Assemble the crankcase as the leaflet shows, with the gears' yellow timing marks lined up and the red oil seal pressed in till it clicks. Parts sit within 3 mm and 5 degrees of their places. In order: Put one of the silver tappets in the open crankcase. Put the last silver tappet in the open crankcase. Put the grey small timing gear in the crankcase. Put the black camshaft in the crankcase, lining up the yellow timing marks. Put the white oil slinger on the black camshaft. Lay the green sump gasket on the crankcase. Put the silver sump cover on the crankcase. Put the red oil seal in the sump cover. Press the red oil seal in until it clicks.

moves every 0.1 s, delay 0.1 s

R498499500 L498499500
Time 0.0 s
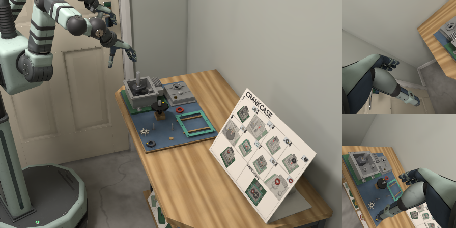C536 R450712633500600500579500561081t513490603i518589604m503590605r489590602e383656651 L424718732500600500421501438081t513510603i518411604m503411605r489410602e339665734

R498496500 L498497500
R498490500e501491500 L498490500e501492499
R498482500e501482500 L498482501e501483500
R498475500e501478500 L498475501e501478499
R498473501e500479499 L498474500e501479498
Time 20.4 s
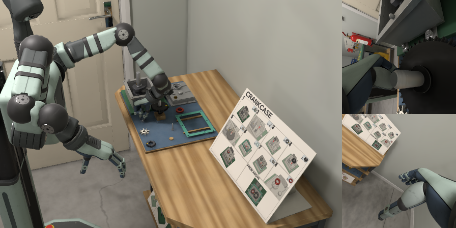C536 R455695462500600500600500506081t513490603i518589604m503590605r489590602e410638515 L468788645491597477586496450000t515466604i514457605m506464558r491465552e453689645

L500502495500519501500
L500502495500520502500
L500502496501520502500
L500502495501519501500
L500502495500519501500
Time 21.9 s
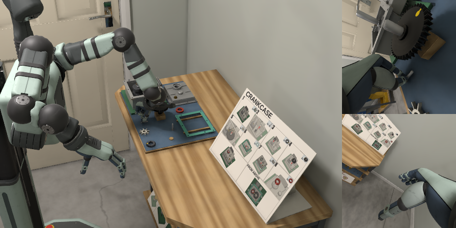C536 R456695462500600500600500506081t513490603i518589604m503590605r489590602e410638514 L469788642479597490546501411000t513466604i514457605m506464559r491466552e454685627

L498499501503495495500i499491500
L498499501503495495500i499494500
L499500501503495495500t500502500
L499500500503495495500
L498500500503495495500
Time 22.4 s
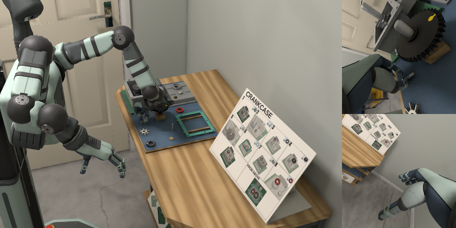C536 R455695462500600500600500506081t513490603i518589604m503590605r489590602e410638514 L469788642489599494553501415007t513474604i513447605m506463562r491466556e454684629

L498499500503495494500
L499499501503495494500
L499500501503496495500
L499502500502497497500
R499499501 L499504500501498498500
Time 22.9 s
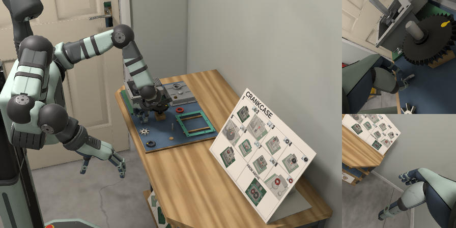C536 R455695462500600500600500506081t513490603i518589604m503590605r489590602e410638514 L469788642499600499560500420007t513475604i513447605m506463562r491466556e454683630

L499503500
L499501501500499499500
hold
hold
L499500500500503500500
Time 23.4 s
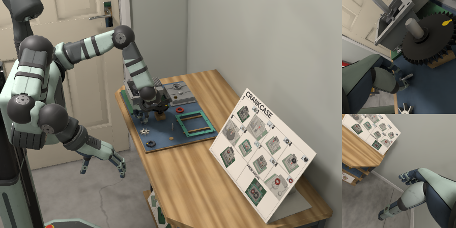C536 R455695462500600500600500506081t513490603i518589604m503590605r489590602e410638514 L470789642501600500562499421007t513475604i513447605m506463562r491466556e454684631

L499500500500505500500
L499500500500505500500
L498501501500505500500
L498501501500505500500
L499501501500505500500
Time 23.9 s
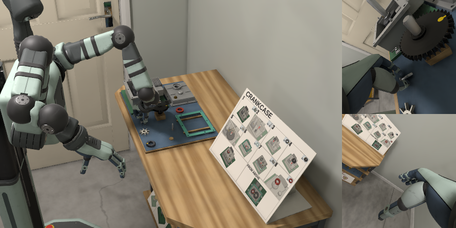C536 R455695462500600500600500506081t513490603i518589604m503590605r489590602e410638514 L469789642500600500555500417007t513475604i513447605m506463562r491466556e454684630

L499500500500505500500
L498500500500505500500e501502501
L499500500500505500500e501502501
L499501501500505500500e500500499
hold
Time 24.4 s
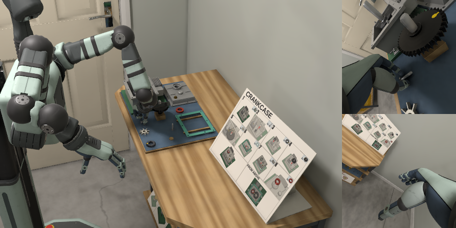C536 R455695462500600500600500506081t513490603i518589604m503590605r489590602e410638514 L469789641500600500547500412007t513475604i513447605m506463562r491466556e454684629

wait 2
Lt500496500i500503500
Lt500495500i501504500
Lt500495500i501505500
Lt500495500i501505500
Lt500495500i500504500
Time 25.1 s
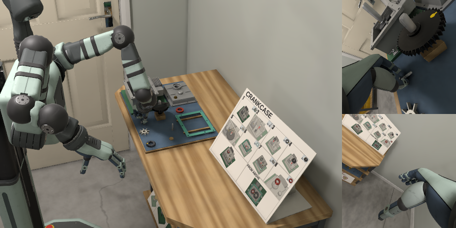C536 R455695462500600500600500506081t513490603i518589604m503590605r489590602e410638514 L469789641500600500546500411002t513471605i513450605m506463562r491466556e454684629

Lt500495500i500505500
Lt500494499i500503500
Lt500495498i501504498m500500499r500500499
Lm500500498r500500498
Lm500500497
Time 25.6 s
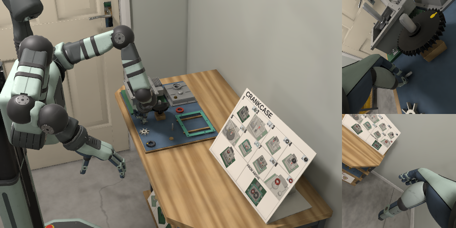C536 R455695462500600500600500506081t513490603i518589604m503590605r489590602e410638514 L469789641501600500546500411000t513468605i513453606m506463562r491466556e454684629

Lr500500498
hold
hold
Lm500500499r500499499
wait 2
L499499501
hold
L499498501
L499497500
